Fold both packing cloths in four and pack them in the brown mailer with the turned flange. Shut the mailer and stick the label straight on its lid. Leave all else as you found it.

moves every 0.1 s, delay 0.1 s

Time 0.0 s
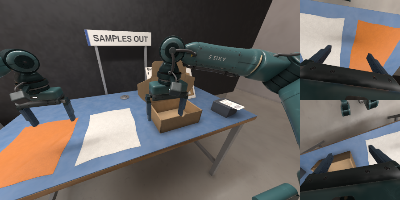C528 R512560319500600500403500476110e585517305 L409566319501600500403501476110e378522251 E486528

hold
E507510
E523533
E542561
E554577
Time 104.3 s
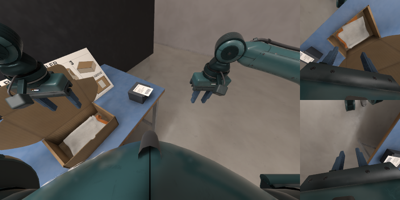C548 R550583314500600500400500500034e616537279 L423570297495600508402497482070e366523247 E500549

L466483475502492503500
L479491485501495502500
L485495491501497502500
L486496491501497502500
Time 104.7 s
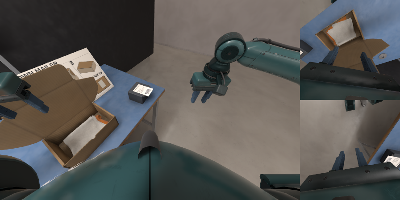C548 R550583314500600500400500500034e616537279 L408563287492599511404495471070e363538232 E500549

L486496491500497501500e500505487
L486495491500497501500e500498483
L486495491501497501500e501496481
L480497488502496501500e503502474
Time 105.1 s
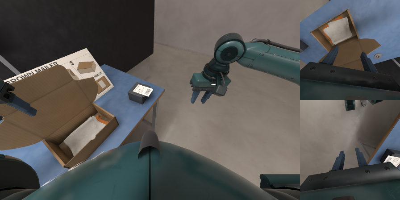C548 R550583314500600500400500500034e616537279 L402561283490599512406494467070e364542227 E500549

L463500482503493502500e507509455
L448504477504490503500e514507439
L442511476504489503500e521498432
L441517478504489503500e526488436
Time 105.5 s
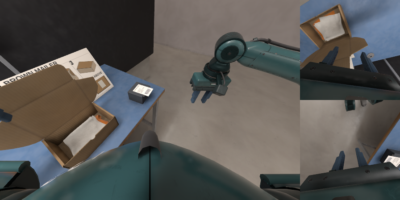C548 R550583314500600500400500500034e616537279 L388561277486598515409494458070e367544209 E500549

L441520480504490503500e528479444
L441521482504490503500
L441522483505489504500
L442526488505489503500
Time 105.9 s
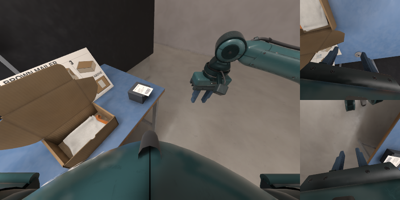C548 R550582314500600500400500500034e616536279 L364568268480596518417493445070e377537186 E500549

Re500500501 L443529498505489503500e501507498
L446533510505489503500e492507511
L453536524505490503500e485506522
L458537533505490503500e480504532
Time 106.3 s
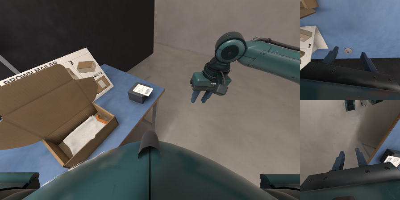C548 R550582314500600500400500500034e616536279 L340579267473594521427494432070e379539184 E500549

L463537540505489503500e478504539
L465537543505489503500
L466538544505489503500
L466537544505489503500
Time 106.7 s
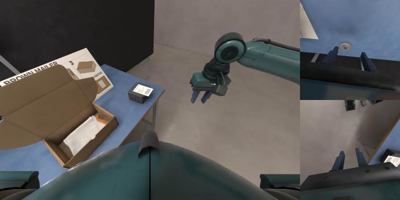C548 R550583314500600500400500500034e616537279 L323595281467592522439496421070e370540199 E500549

L466537543505489503500
L468534540504491503500
L474528534503495502500
L483519525
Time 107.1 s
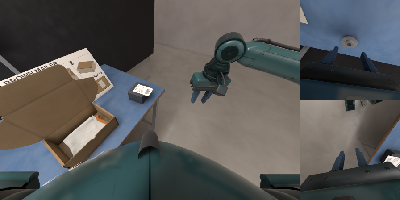C548 R550583314500600500400500500034e616537279 L309610298460589522451499413070e364540221 E500549

L492509513501500501500
hold
hold
hold
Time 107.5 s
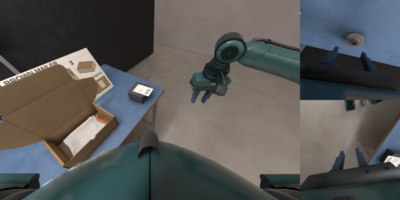C548 R550583314500600500400500500034e616537279 L304615304459588522452500412070e363539231 E500549

hold
hold
L501501502
hold
hold
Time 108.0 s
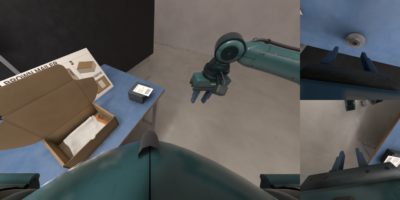C548 R550583314500600500400500500034e616537279 L304615304458588523452500412070e363539231 E500549

hold
L495506499
L489512499
L486516498
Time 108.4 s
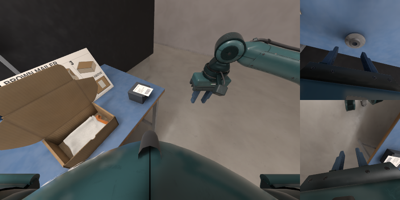C548 R550583314500600500400500500034e616537279 L303616304458588523453500412070e363539232 E500549

L487516498
L492516499
L497516500
L499517500
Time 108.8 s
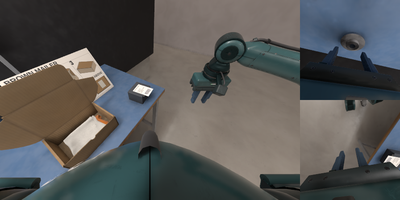C548 R550583314500600500400500500034e616537279 L299623304458588523452500412070e364540239 E500549

L500517500
L500511500
hold
hold
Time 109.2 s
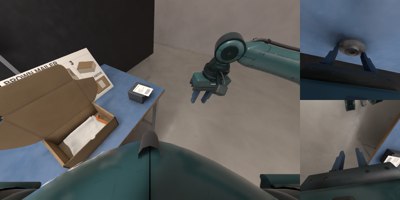C548 R550583314500600500400500500034e616537279 L299628304458588523453500412070e364542243 E500549

L500501499499500500460
L500501499499500500460
L500501499500500500460
L500501499500500500466
L500501500
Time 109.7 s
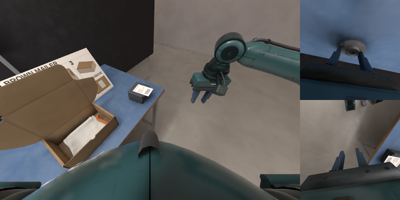C548 R550583314500600500400500500034e616537279 L299628304458588523453500412048e364542242 E500549

hold
hold
hold
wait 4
L500489500500499500500
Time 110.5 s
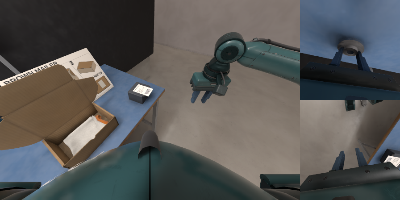C548 R550583314500600500400500500034e616537279 L299628304458588523452500412041e364542242 E500549

L502476498
L510465492500498500500
L519462484
L527469475500498500500e503501445
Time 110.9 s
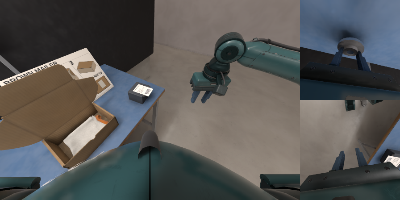C548 R550583314500600500400500500034e616537279 L302618301458588521454500411041e364540235 E500549

L533479468
L538487466500498500500
L539490464
L539491464500499500500
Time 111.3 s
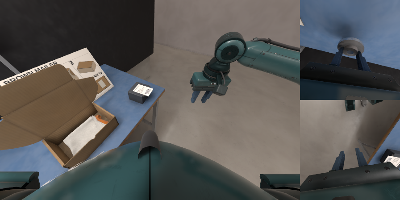C548 R550582314500600500400500500034e616537279 L316610288457588520456500410041e366540212 E500549

L538492465500498499500e517500457
L533494470500498499500e516503466
L525495478
L514498488
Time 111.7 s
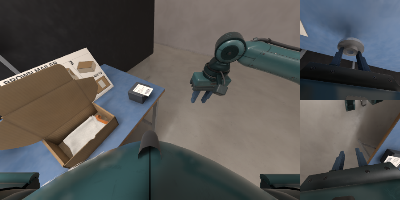C548 R550582314500600500400500500034e616537279 L330606275457588520458500409041e372540195 E500549

hold
hold
L501500500
hold
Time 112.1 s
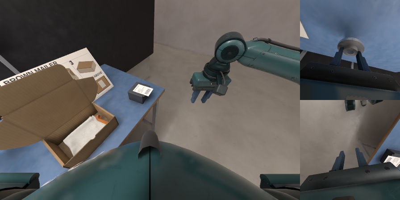C548 R550582314500600500400500500034e616537279 L332606273457588520458500409041e374540191 E500549

hold
L500500501
L500500502 B500500501
L500500503 B500500502
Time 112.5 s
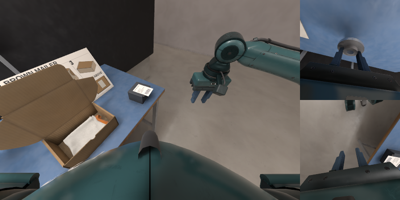C548 R550582314500600500400500500034e616537279 L332606273457588520458500409041e374540191 E500549

L500500504 B500499503
L501499505500501500500 B500499504
L502499507 B500499506
L502499508500501500500 B500499507
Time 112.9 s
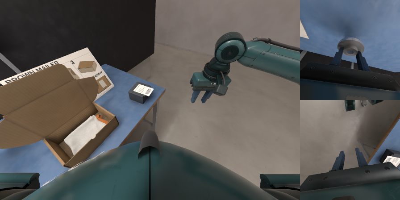C548 R550582314500600500400500500034e616537279 L332606275457588520458500409041e373540193 E500549

L501500509500502500500 B500498508
L501500510 B500498508
L502500510500502500500 B500498509
L502500512500502500500 B500498510
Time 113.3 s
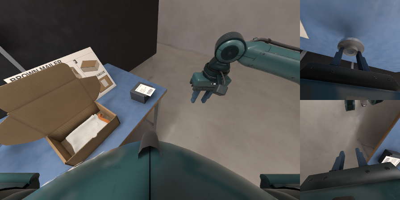C548 R550582314500600500400500500034e616537279 L333606279458588521456500410041e372540196 E500549

L502499513500502500500 B500497512
L503499514501502500500 B500497512
L504499515500503500500 B500497513
L504500516500503500500 B500497514
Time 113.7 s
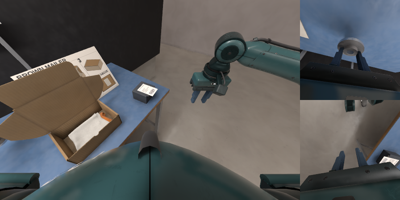C548 R550582314500600500400500500034e616537278 L334606284459588522453500412041e370540200 E500549

L504500517500503500500 B500497515
L504500518500503500500 B500497516
L505499519500504500500 B500496517
L505499520500504501500 B500496517
